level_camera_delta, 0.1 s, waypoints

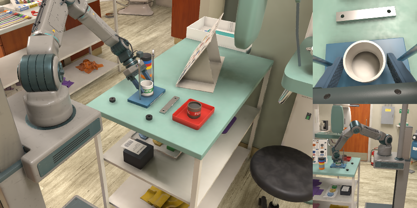R -44 765 1245, 55 77 -33, -52 0 -86, 73. Base. Camera 820, 0 57 82, 100 0 0

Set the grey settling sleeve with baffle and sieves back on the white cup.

R480490510500500500500 B500500500
